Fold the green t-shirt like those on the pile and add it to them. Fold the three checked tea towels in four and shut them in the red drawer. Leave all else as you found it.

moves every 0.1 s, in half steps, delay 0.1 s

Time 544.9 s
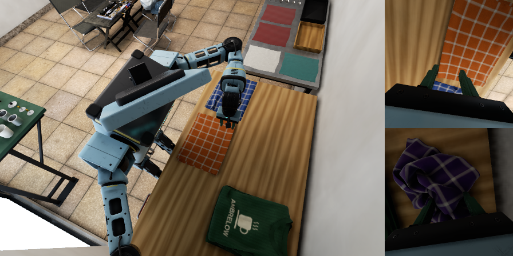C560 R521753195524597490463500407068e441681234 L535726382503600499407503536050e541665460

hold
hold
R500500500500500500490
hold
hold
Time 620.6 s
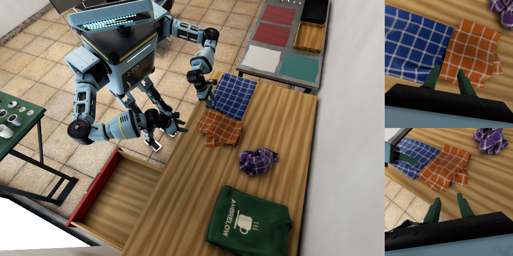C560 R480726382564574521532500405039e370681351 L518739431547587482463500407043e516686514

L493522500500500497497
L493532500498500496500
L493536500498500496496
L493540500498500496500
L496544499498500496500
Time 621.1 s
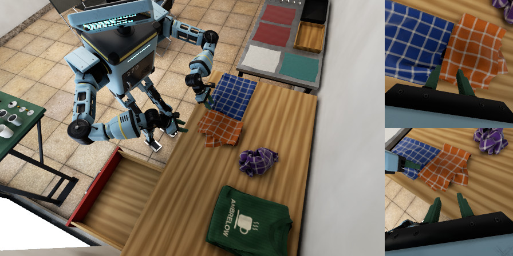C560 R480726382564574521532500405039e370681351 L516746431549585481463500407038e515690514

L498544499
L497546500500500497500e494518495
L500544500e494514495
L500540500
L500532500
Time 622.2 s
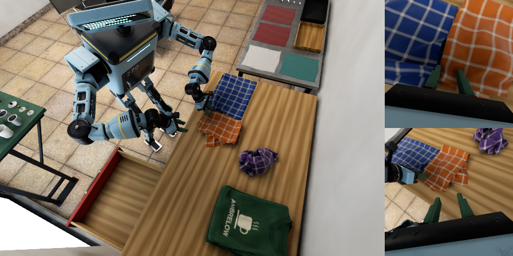C560 R480726382564574521532500405039e370681351 L516762431551583480463500407038e512699513

hold
hold
L502504501499500502495
hold
hold
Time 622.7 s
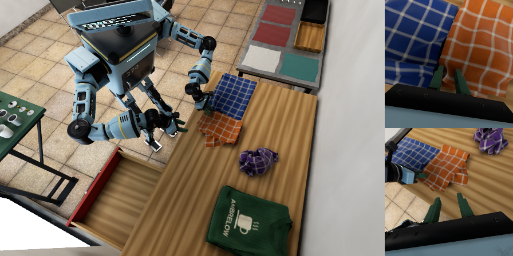C560 R480726382564574521532500405039e370681351 L516762431551584479463500407027e512699513

hold
L500504500502500501494
hold
hold
L500504500500500500500
L500504500500500500494
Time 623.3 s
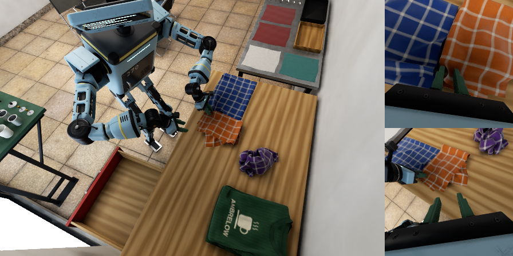C560 R480726382564574521532500405039e370681351 L516762431551584480463500407021e512699513

hold
hold
hold
L500504500500500500494
hold
hold
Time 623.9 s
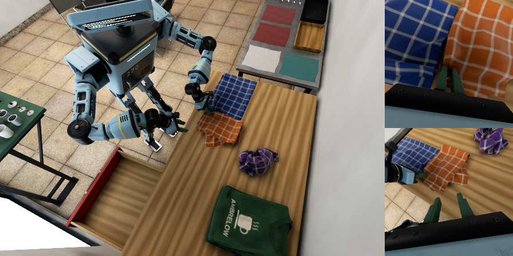C560 R480726382564574521532500405039e370681351 L516762431551583480463500407010e512699513

hold
L502504501502500501497
hold
hold
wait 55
R496502502501502498500 L498492499500500503500
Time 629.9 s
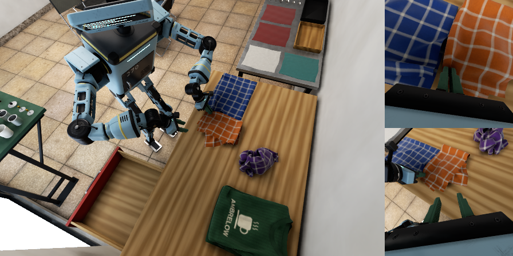C560 R480726382564574521532500405039e370681351 L516762431551584480463500407006e512699513

R494506505501504496503 L498480499502500504500
R490508507502506494500 L498468496502500504495
R489508509502506494500 L495460496501500506500
R487508511502508494500 L494458495503500507500e508474496
R489510512502508494500 L495456494503500507500e507472490
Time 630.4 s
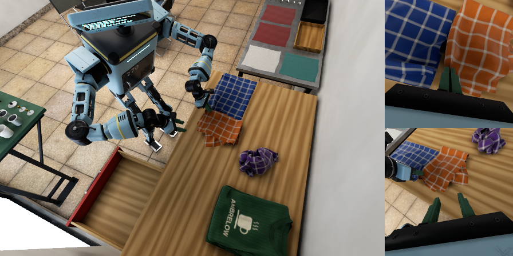C560 R477727383568571519527500404042e367683351 L515755430547586481463500407002e513696513

R488512513501508491500 L491454491503500507500e504474491
R487510515501508491503 L490452490503500507500
R487512518501508491500 L488450489504500508500
R489514519503510490500 L487450488505500511500
R490514517503510490500 L483450483505500511500
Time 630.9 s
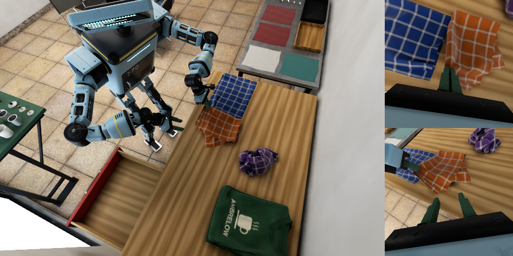C560 R474730388575565514519499402045e362687351 L513742428541590484463500407002e514689510

R490514517501510491500 L480450480505500511500
R490516520501510491500 L477450481505500511500
R491516523501510491503 L478450479505500511500e495470472
R491516523501510491500 L480452480503500510500
R492516524501510491500 L480452480503500510500
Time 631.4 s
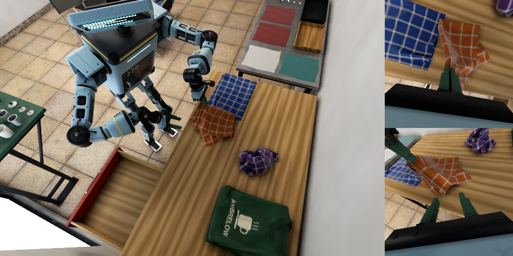C560 R471735393581558508509500400048e359696353 L507728422532594488464500407002e513682503

R494516525501510491500 L478452482505500511500
R495514524499510492500 L480456483505500511500
R495514524499510492500 L481458482503502510500
R495514524500508493500e501530516 L482460484503502510500
R496516522502508494500e502528514 L483464486504500508500
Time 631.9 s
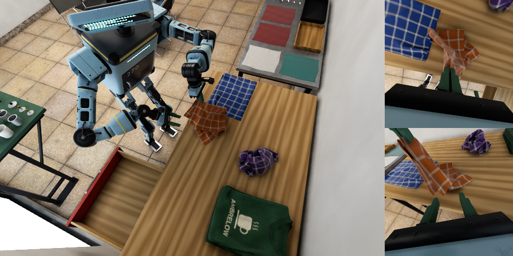C560 R470739400586551500500500400048e358707357 L502716417523597491463500407002e510676496

R498514520500508493503 L485466487504500508500
R499512519499506494500 L487472488503500507500e492470484
R499508514501504496500 L488474489501500506500e494460491
R499506509 L494486495e496476495
R498504503500502500500 L498496499e500494500
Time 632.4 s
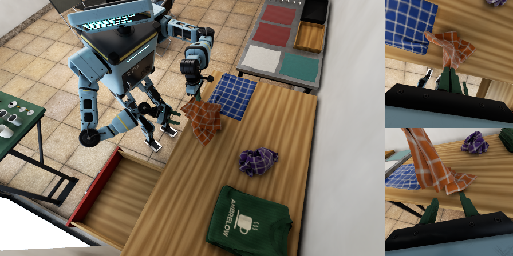C560 R469742405588547495495500400051e359714362 L498707414517598494463500407002e507669491

hold
hold
hold
hold
hold
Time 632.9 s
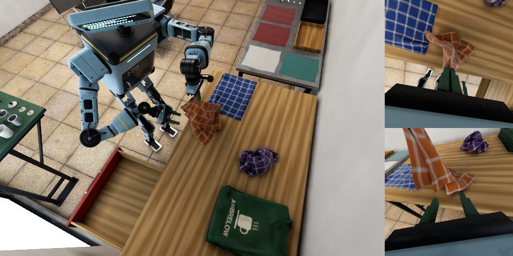C560 R469742405588547495494500400051e359715362 L498707414516598493463500407002e507668491

hold
hold
L501502498
hold
hold
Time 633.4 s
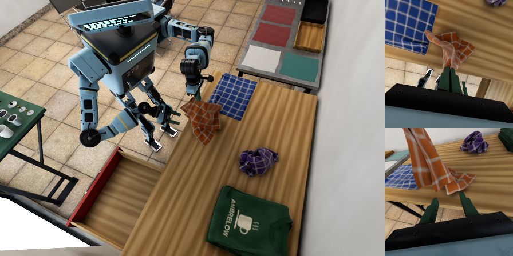C560 R469742405588547495494500400051e359715362 L498707414516598494463500407002e507668491

hold
hold
hold
hold
hold
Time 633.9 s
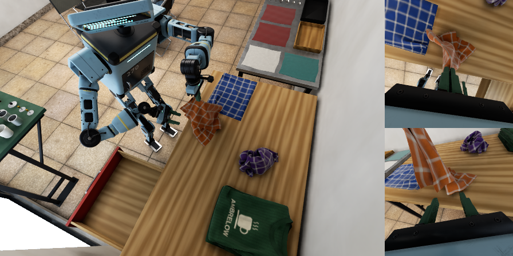C560 R469742405588547495494500400051e359715362 L498707414516598494463500407002e507668491

hold
hold
hold
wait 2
L504500501
L507500500 B498499500
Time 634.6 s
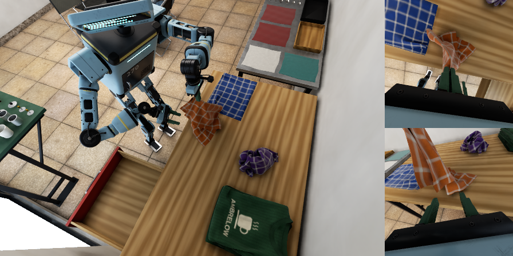C560 R469742405588547495494500400051e359715362 L498707414516598494463500407002e507668490

L510500500 B496497500
L512498501 B494496500
L516498499 B493495500
L523500499 B491494500
L526500499 B490493499
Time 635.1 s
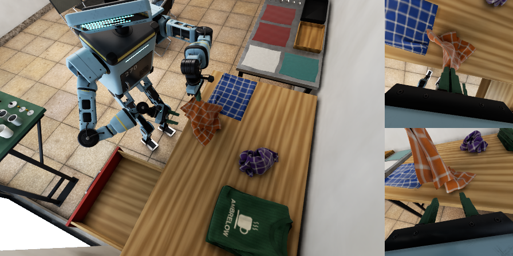C560 R466742405588547495494500400051e356715362 L498707414516598494463500407002e505668491

L526498502 B489492499
L527498500 B489492500
L530500499 B488491500
L533500499 B487491500
L530500499 B487491500
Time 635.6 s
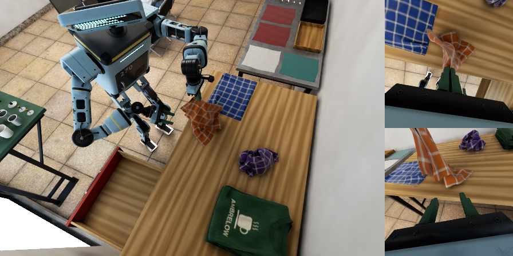C560 R458742405588547494494500400051e348715362 L499707414516598494463500407002e498668492

L530498499 B488492499
L530500499 B488492499
L528500498 B489492500
L526500499 B489492500
L523500499 B490493500
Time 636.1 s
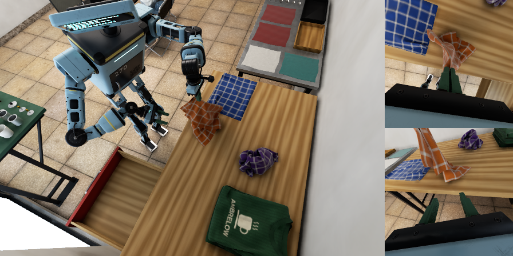C560 R450742406588547494493500400051e340715363 L499707414516598494463500407002e490668493

L520500500 B492494500
L517500500 B493495500
L514500501 B495497500
L510500500 B496498500
hold
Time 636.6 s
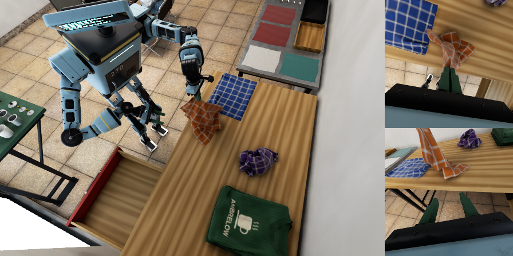C560 R444742406588547494493500400051e334715363 L498707414516598494463500407002e484667493

hold
hold
hold
hold
hold
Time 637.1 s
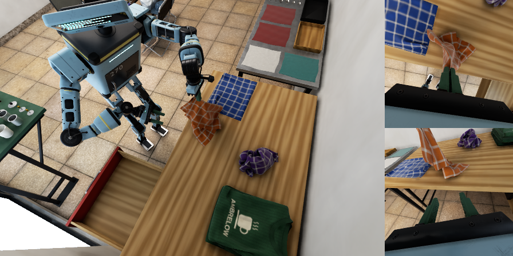C560 R444742406588547494493500400051e334715363 L499707414516598494463500407002e484667493

R503490510500504500500
R508480520500508503500
R512474528500510503500
R515470531499510502500
R517468534500512503500
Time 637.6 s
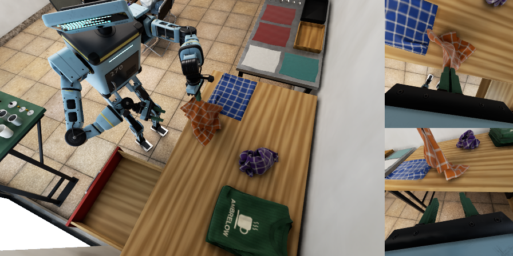C560 R445739410587548490489500401051e340717365 L498707414516598494463500407002e484667493

R519466536500514503500
R523466536499514504500e579514530
R524470535499514504500e581508534
R525472533500514503500e576508538
R525474530500514503500e570506540
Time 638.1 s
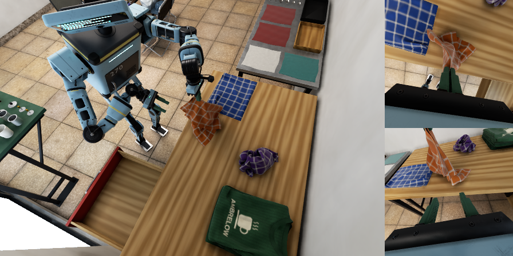C560 R451730419584551479476500403051e359722372 L499707414516598494463500407002e484667493

R523478526500512503500e562502537
R519484521500510503500e548500532
R511492513502506501500
hold
R500500500
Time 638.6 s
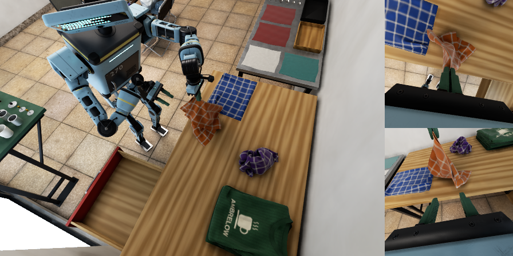C560 R457725426580553472467500406051e373722381 L499707414516598494463500407002e484667493

hold
hold
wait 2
R501504498498500499500 L497498500497500493500
R503510500498500496500 L496498502495500489500
R503514500497500493500 L493496503493500485500
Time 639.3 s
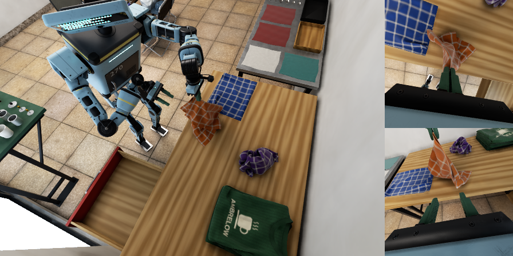C560 R457725426580552472467500406051e373723381 L498707414518598493463500407002e484667493

R503516500497500493503 L492496504493500483500
R503518500497500493500 L492494504492500480500
R504518498497500490500 L492494504492500477500
R504520498497500490500 L490494503490500476500
R503520500497500490504 L489494505492500477500
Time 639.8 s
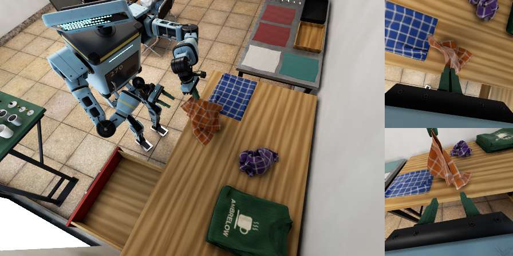C560 R458729425584546470466500406054e369725381 L496706415536592486463500407002e486667498

R503520500497500490500 L491494506492498477500
R503518500499500492500 L490494503491498479500
R501518498497500493500e490504497 L490494503492500480500
R501516498496500492500 L492494504492500480500
R504514498497500493500 L493494503493500483500
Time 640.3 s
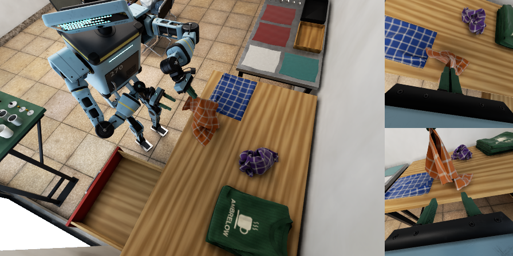C560 R459735425587538469466500406058e366728382 L493704416554581479463500407002e487667500

R503512500499498494503 L493496503495500486500e500490503
R500506500500500497500
L500500500500500497500
L500500500
hold
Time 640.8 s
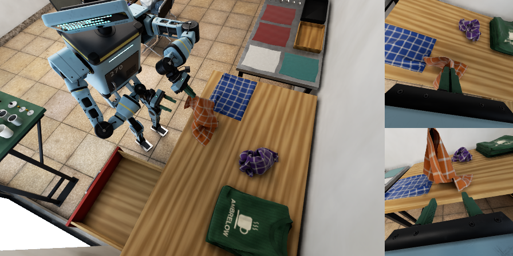C560 R459737425589534468466500406061e364729382 L492703416562574475463500407002e488666501

hold
hold
hold
hold
hold
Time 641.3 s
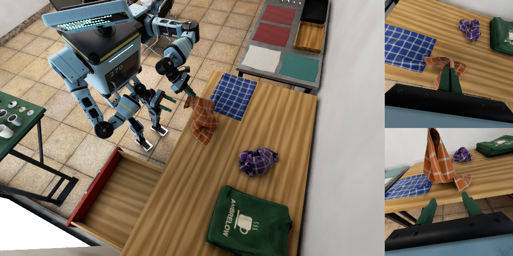C560 R459737425588534468466500406061e364729382 L492703416562574475463500407002e488666501

hold
hold
hold
hold
hold
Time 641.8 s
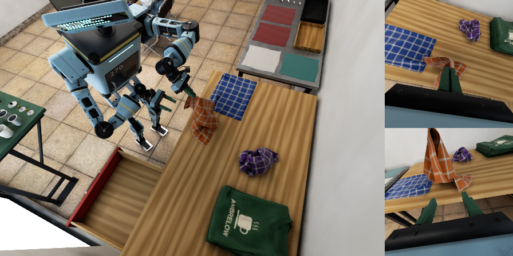C560 R459737425589534468466500406061e364729382 L492703416562574475463500407002e488666501

hold
hold
hold
hold
R497494493500496500500 L502498501503500507500
R494490488499492502497 L503494500503500512500
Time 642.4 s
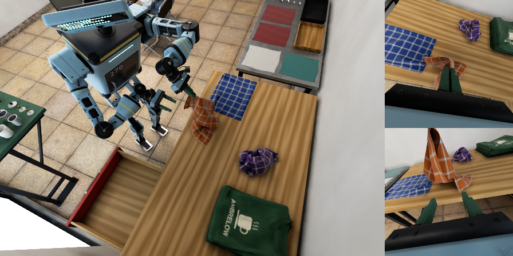C560 R459737425589534469467500406061e364729382 L492703416562575476463500407002e488666501

R493486483500492503500 L501492498506500516500
R493484483502490501500 L503492500506502519500
R491484481500490503500 L503488500505502521500
R490482480500488503500 L503486500505500524500
R491480479500486503500 L503484500507500525500
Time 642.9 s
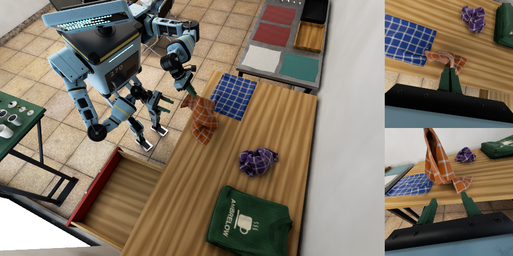C560 R457733420590536477476500403058e359724375 L493701416547586479463498407002e488665501

R490480476500486503500e476462461 L504484498507502525500
R490480476500486503500e475458462 L504482498508502526500
R490478476500486503497 L504480501509502529500
R493476475500484503500 L504474501506502529500
R493480475501484506500 L504476501506502529500
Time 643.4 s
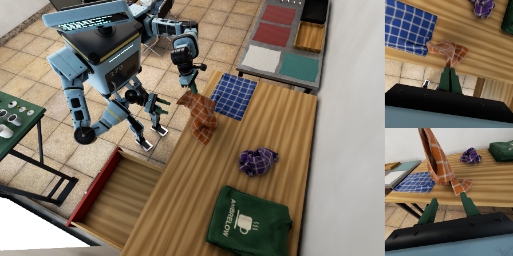C560 R454727414592539490489500401055e352714365 L494696416524596486463496407002e486663498

R494478474499484504500 L508472499503502530500
R496478475500484503500 L510470497498504530500
R496478475500484503500 L510466500495504531500
R496478475500484503497 L510464500493504530500
R498478476499484504500 L509464501493504530500
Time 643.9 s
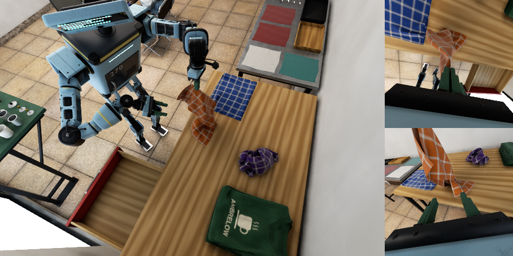C560 R453720407591542504504500400053e343702357 L497687416494599486463485408002e484660494

R499480477499484504500 L506466502493504530500
R499480477500484503500 L503470502489502522500
R499480477500486503500 L502474501482500514500
R501480478499486502500 L500476503476500510500
R502482480498486503500 L500478503474498506500e526514546
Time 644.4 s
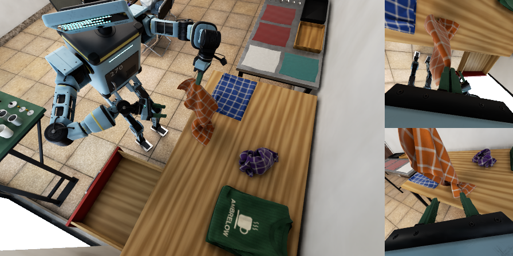C560 R452715400588544517519500402052e338690353 L498679416474593475466466412002e483658494

R503484482499486504500 L500480503475498504500
R503484482500488503500 L502480504476498505500
R502488484500488503500 L502484504476498505500
R502488487499488502500e502456497 L500486503479498505500
R502488487499490502500 L500488503482498504500
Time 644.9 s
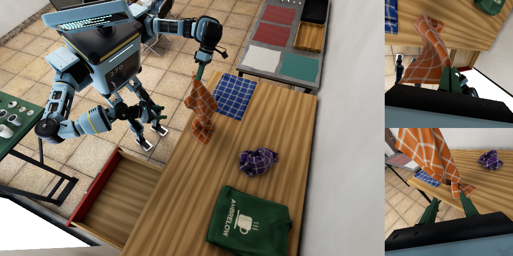C560 R453710396584546527531500405052e336678351 L498674417471584454469446422002e489663505

R504490488499494502500 L500492503485498504500
R502494494500496500500 L502494501
L500498500497500500500
R498500499
hold
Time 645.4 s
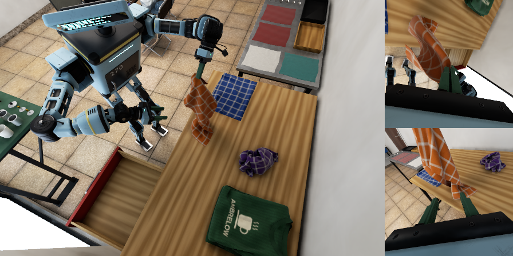C560 R454708394583547531535500406052e336672351 L498672418470579446471438427002e491667509

R500500500
hold
hold
hold
hold
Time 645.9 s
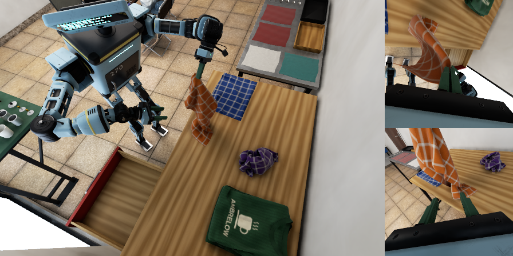C560 R453708393583547531535500406052e336672351 L498672418470579446471439427002e491667510

hold
hold
hold
hold
hold
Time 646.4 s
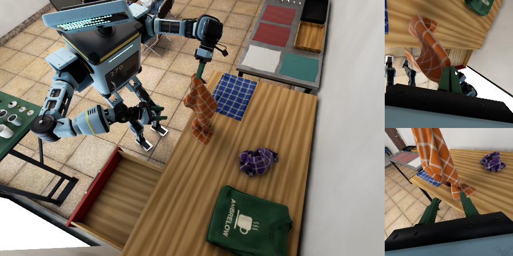C560 R453708394583547531535500406052e336672351 L498672418470579446471439427002e491667510

hold
hold
hold
hold
hold
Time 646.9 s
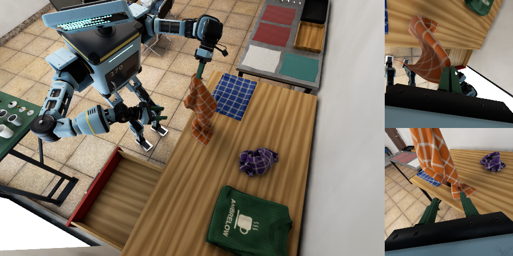C560 R453708394583547531535500406052e336672351 L498672418470579446471439427002e491667510

hold
hold
hold
hold
hold
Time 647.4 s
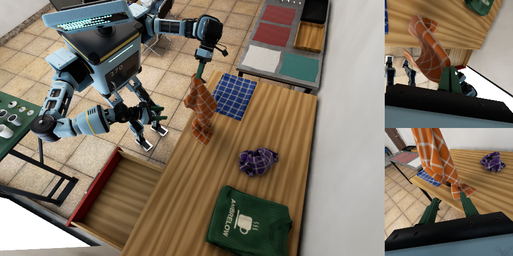C560 R453708394583547531535500406052e336672351 L498672418470579446471439427002e491667510

hold
hold
hold
hold
hold
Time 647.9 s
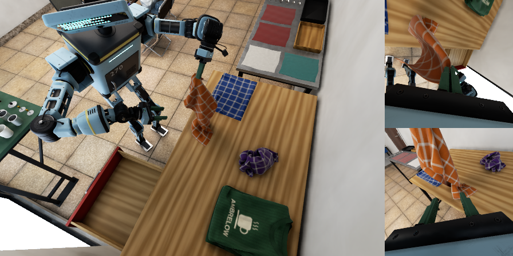C560 R453708394583547531535500406052e336672351 L498672418470579446471439427002e491667510

hold
hold
hold
hold
hold
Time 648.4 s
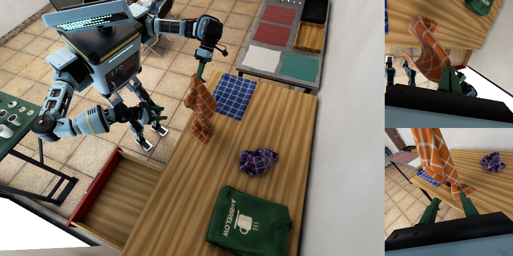C560 R453708394583547531535500406052e336672351 L498672418470579446471439427002e491667510

hold
hold
hold
R500500500500500500497
R502496501501502498500 L503498500500494500500
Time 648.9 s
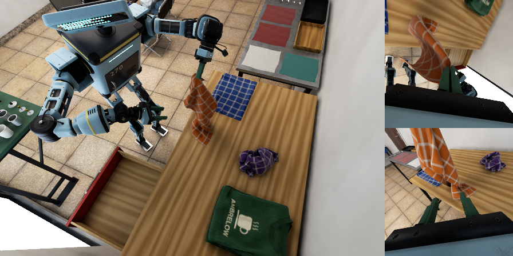C560 R453708394583547531535500406052e336672351 L498672418470579446471439427002e491667510

R500492503501506498500 L504496498500488500500
R500492503501506498500 L504494498500482500500
R502490504501506496500 L505492496500480500500
R504490505502506494500 L506492495500478500500
R503490507502508494500 L506494495499478502500
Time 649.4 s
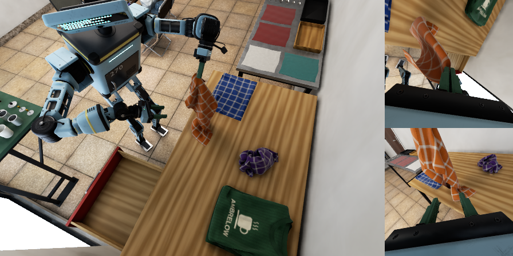C560 R454706395585544527531500405049e336674351 L499671417478579443482439423002e491667511

R503488507501510496500 L508492496499476502500
R503486507502510494497 L508492496500474500500
R503484507502508494500 L508492496500472500500
R503486507502508494500 L509492494500470500500
R504486508500510493500 L509492494500470500500
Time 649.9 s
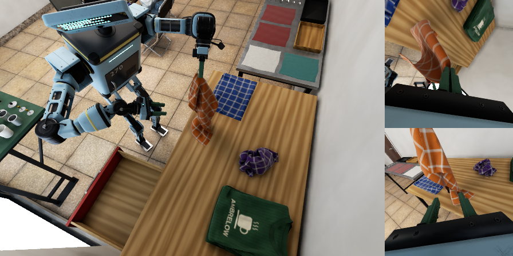C560 R454703396590539521522500403046e336679351 L501669416493578438502438421002e492666513

R505486511501510491500 L509492494500470500500e500484507
R503486512503510492500 L510492493500470500500
R503486510502512494497 L510494493500470500500
R506486509499512494500 L510494493500468500500
R507486510499510494500 L510492493500468500500
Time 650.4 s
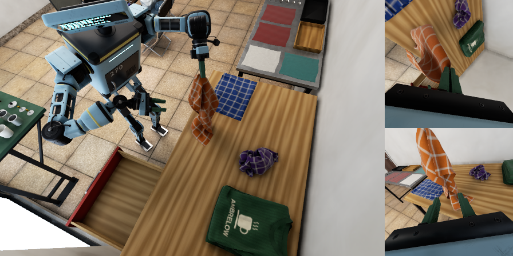C560 R456699399594533511512500401043e338685352 L504667414511578439525438425002e492662514

R506486512500510493500 L509494494500470500500
R506488512500512493500 L509494494500470500500
R507486510499510494500e524510505 L510494493500470500500
R509486511501510496500e526506504 L510496493500470500500
R509488511501510496500e528510505 L510496493500472500500
